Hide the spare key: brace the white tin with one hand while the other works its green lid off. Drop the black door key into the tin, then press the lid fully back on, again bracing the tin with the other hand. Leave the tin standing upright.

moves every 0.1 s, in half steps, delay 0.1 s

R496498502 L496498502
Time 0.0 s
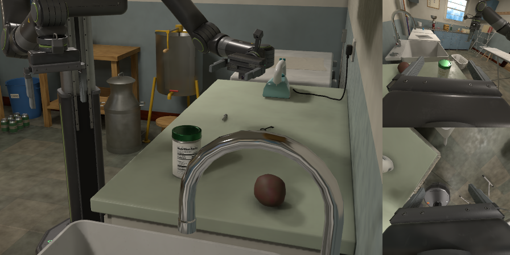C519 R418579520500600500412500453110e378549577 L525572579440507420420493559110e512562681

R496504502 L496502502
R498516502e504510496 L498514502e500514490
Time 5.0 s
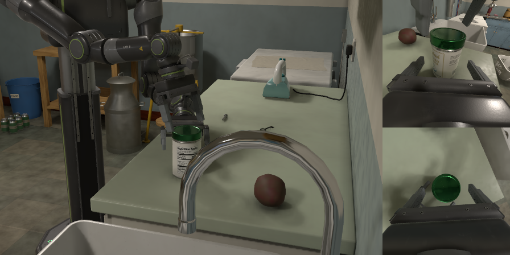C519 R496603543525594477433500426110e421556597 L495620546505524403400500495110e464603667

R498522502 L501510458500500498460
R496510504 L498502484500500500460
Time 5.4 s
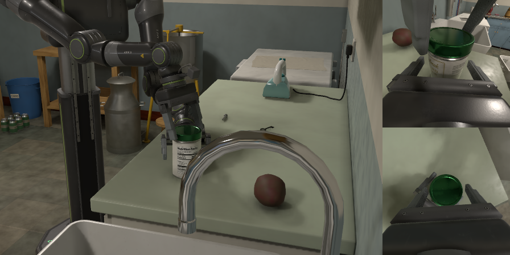C519 R496606543525594477433500426084e421556597 L496621540505524403400500495100e467600662

L498496502500500500463
hold
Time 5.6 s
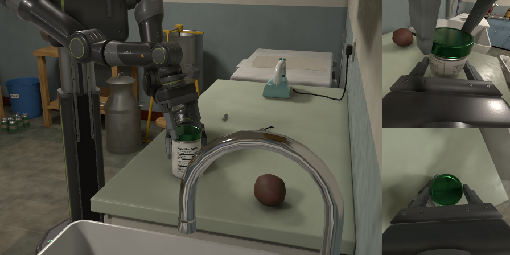C519 R496606543525594477433500426084e421555597 L496621540505524403400500495079e467600662

hold
hold
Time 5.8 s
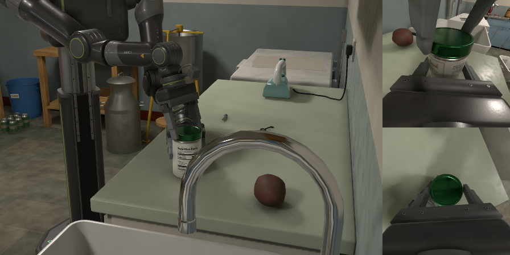C519 R496606543525594477433500426084e421555597 L496621540505524403400500495076e467600662

R494492504498500500500
R494488504496500502500
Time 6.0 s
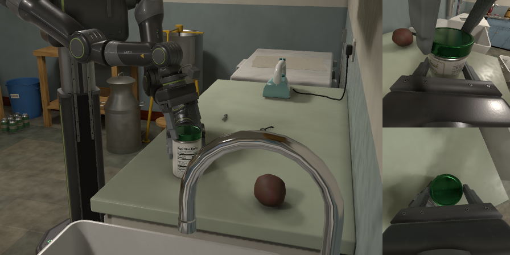C519 R496606543525594477433500426084e421555597 L496621540505524403400500495076e467600662

R494484504494500506500
R494480502494500506500
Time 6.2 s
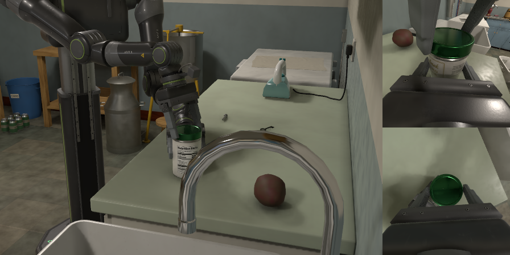C519 R496606543525594476433499426084e421556597 L496621540504523403400499495076e467600662

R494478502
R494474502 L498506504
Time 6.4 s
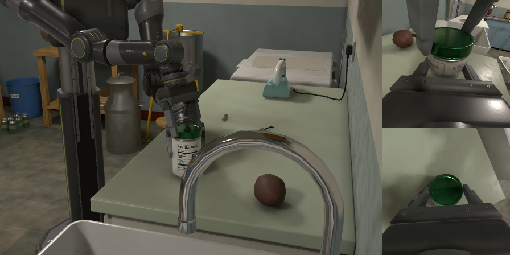C519 R496605543523594475433496426084e422555598 L496620540505523403400500495076e467600662

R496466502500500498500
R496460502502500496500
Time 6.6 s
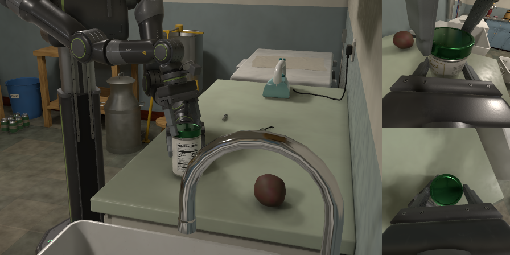C519 R496602543523594475433497426084e422555597 L496621540505524403400500495077e467600662

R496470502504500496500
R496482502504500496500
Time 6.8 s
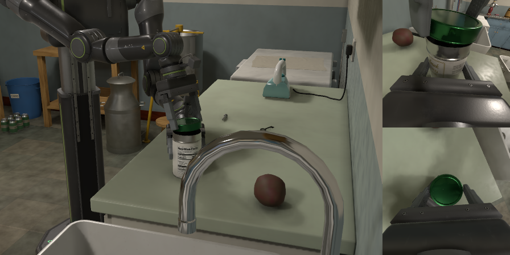C519 R496599543524594476433499426085e421555597 L496621540505524403400500495076e467600662

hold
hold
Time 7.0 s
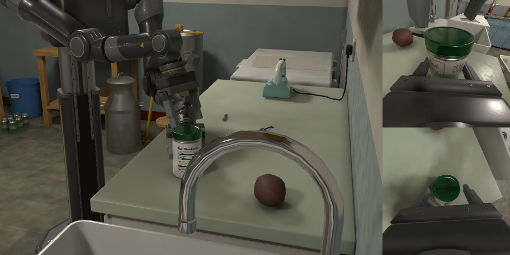C519 R496598543525594477433500426085e421555596 L496621540505524403400500495076e467600662

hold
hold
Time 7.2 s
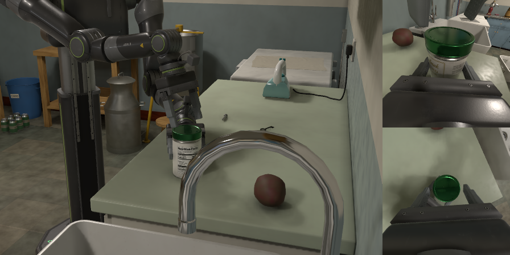C519 R496598543525594477433500426084e421555596 L496621540505524403400500495076e467600662

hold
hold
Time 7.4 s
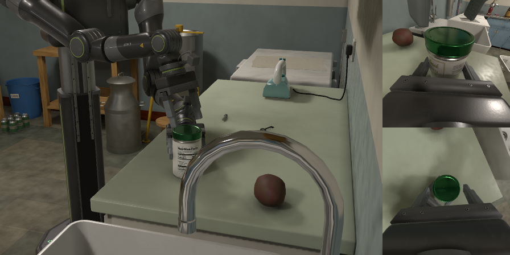C519 R496598543525594477433500426084e421555596 L496621540505524403400500495076e467600662

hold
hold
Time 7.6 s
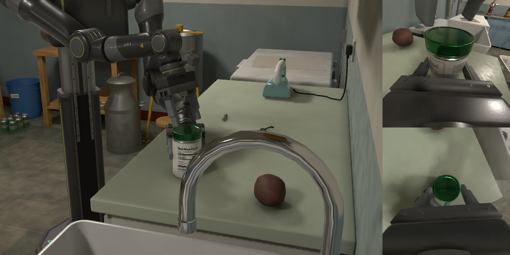C519 R496598543525594477433500426070e421555596 L496621540505524403400500495076e467600662

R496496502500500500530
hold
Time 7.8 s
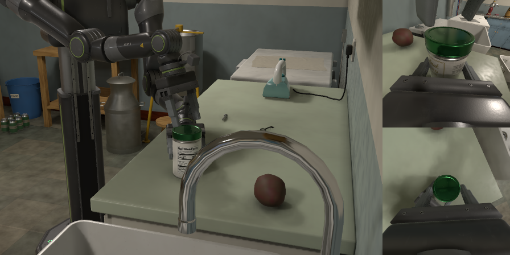C519 R496598543525594477433500426070e421555596 L496621540505524403400500495076e467600662

hold
hold
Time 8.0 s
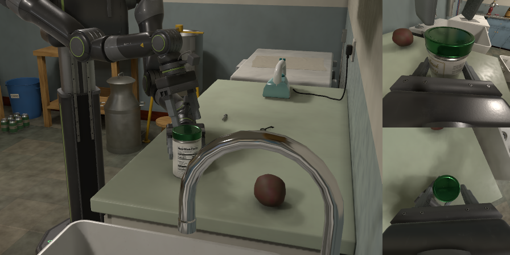C519 R496598543525594477433500426078e421554596 L496621540505524403400500495076e467600662

hold
hold
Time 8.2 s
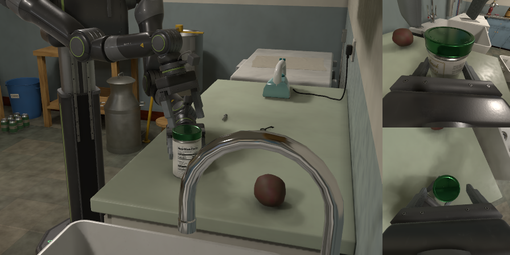C519 R496598543525594477433500426100e421554596 L496621540505524403400500495076e467600662

R496506504
R494522504
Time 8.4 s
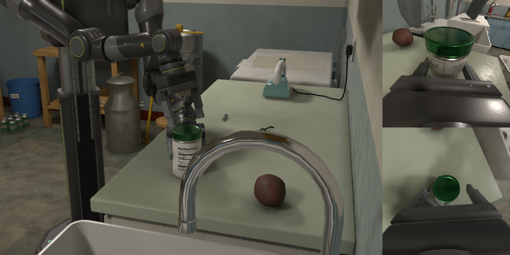C519 R496599543525594477433500426100e421555596 L496621540505524403400500495076e467600662

R494530504
R496528502
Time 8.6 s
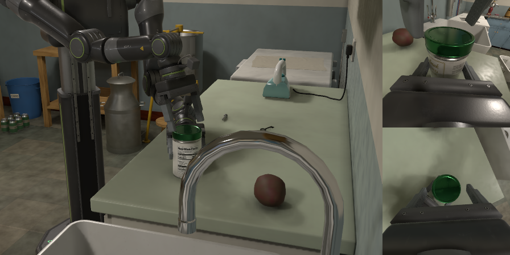C519 R496602543525594477433500426100e421555597 L496621540505524403400500495076e467600662

R496522504500500500470
R496512504
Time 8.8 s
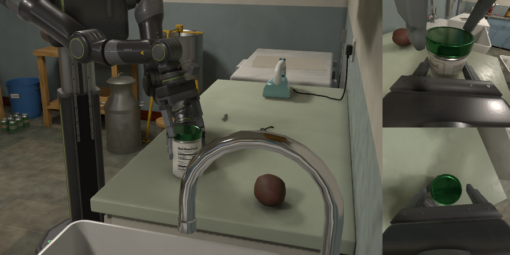C519 R496605543525594477433500426100e421555597 L496621540505524403400500495076e467600662

R496504504
R496500502
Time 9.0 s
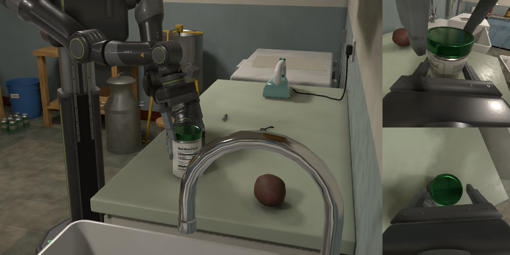C519 R496606543525594477433500426093e421555597 L496621540505524403400500495076e467600662

R494498502
hold
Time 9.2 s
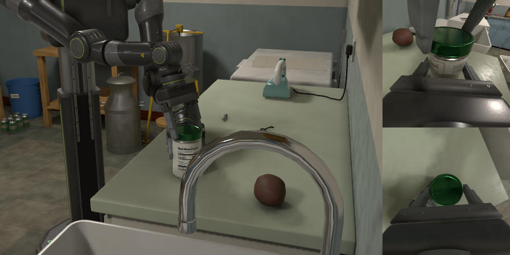C519 R496606543525594477433500426084e421555597 L496621540505524403400500495076e467600662

hold
hold
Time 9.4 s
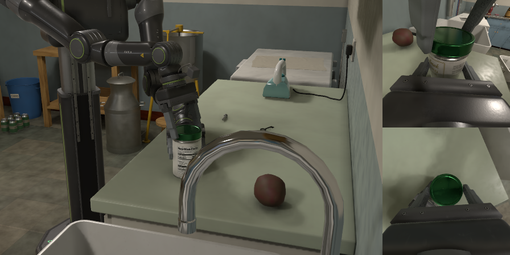C519 R496606543525594477433500426084e421556597 L496621540505524403400500495076e467600662

hold
hold
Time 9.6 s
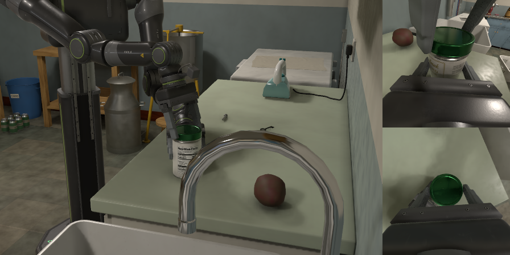C519 R496606543525594477433500426084e421556597 L496621540505524403400500495076e467600662

R494492504498500500500
R494488504496500502500
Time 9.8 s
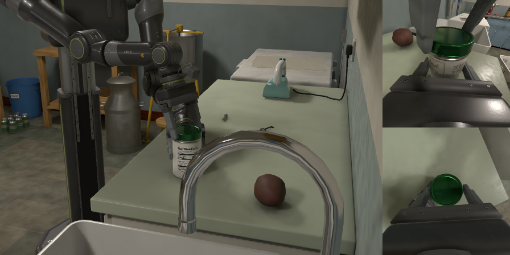C519 R496606543525594477433500426084e421556597 L496621540505524403400500495076e467600662

R494486502494500506500
R496486502494500506500
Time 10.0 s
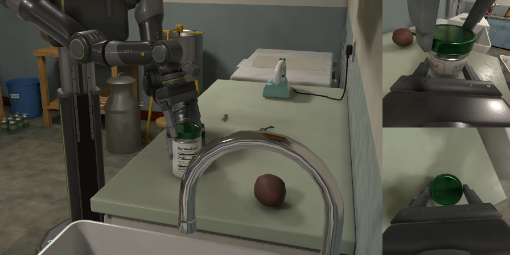C519 R496605543524594475433498426084e421556597 L496621540505524403400500495076e467600662

R496484504
R496482504
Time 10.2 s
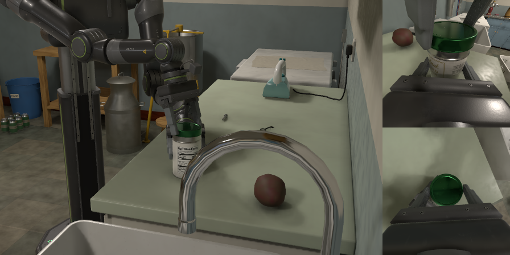C519 R496603543522594473433495426084e422555598 L496621540505524403400500495076e467600662

R496480502502498496500
R496476502506498494500
